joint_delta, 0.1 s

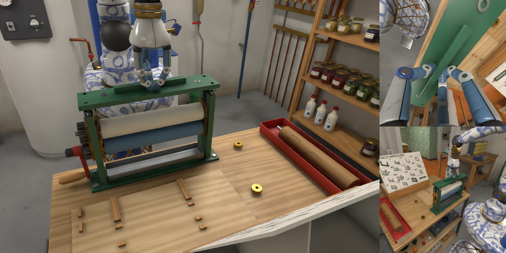R joints 21 3 26 115 -3 59 6, 431 18 271, 6 -2 -100, 100 -1 6, 6, tips 0 -23 145, 5 2 147, -5 2 146. Torso joints 584. Base. Camera 987 -125 519, -77 34 -54, 39 92 2

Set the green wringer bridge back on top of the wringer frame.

R499502500506499494502541t500534478i459477452m540477452 B500500500
